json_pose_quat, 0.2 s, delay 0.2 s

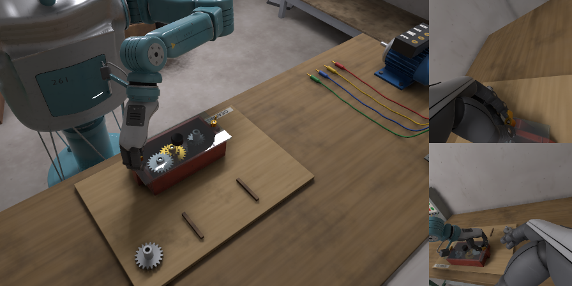R 436 -205 294, -12 82 -56, 98 0 -21, 96, tips 15 -12 123, 21 106 124, 4 106 125. L 609 5 84, 0 1 -100, -79 62 0, 6, tips 17 -34 125, 24 -59 126, 6 -51 124. Camera 1074 -132 655, -55 39 -74, 56 83 3
{"right": {"position": [0.436, -0.205, 0.294], "rotation": [0.391, -0.658, -0.589, -0.261], "gripper": 0.096, "thumb": [0.015, -0.012, 0.123], "index": [0.021, 0.106, 0.124], "middle": [0.004, 0.106, 0.125]}, "left": {"position": [0.609, 0.005, 0.084], "rotation": [0.002, -0.439, 0.899, 0.003], "gripper": 0.006, "thumb": [0.017, -0.034, 0.125], "index": [0.024, -0.059, 0.126], "middle": [0.006, -0.051, 0.124]}}

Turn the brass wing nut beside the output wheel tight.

{"left": {"position": [0.611, 0.003, 0.084], "rotation": [0.002, -0.307, 0.952, 0.001], "gripper": 0.000, "thumb": [0.016, -0.051, 0.119], "index": [0.022, -0.049, 0.122], "middle": [0.006, -0.046, 0.121]}}
